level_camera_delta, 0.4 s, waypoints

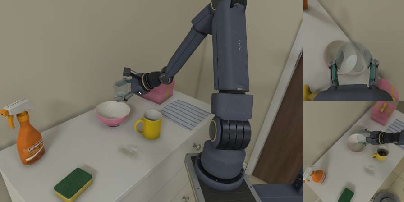R -109 416 795, -80 50 32, -3 -58 82, 59. Camera 574, 3 49 87, 100 -6 0

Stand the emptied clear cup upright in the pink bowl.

R476518508456532507491
